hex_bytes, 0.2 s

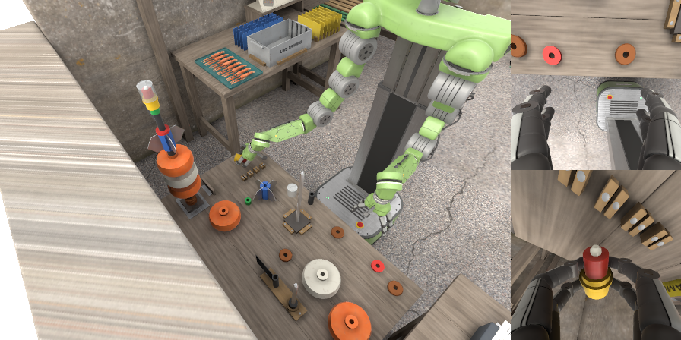R -136 1169 1043, -46 84 29, -30 17 -94, 25, tips 19 -20 146, 18 21 146, -18 26 146, -18 -25 146. L 417 1076 606, 0 100 0, -62 0 78, 126, tips 18 74 147, 18 -74 147, -18 -74 147, -18 74 147. Base. Camera 1235, -4 77 64, 100 6 0

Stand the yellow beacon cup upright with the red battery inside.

7DD7997A287D6F8391EC1800800800800800800800800800800800800800800800800800800000800800800800800800800800800800800800800800800
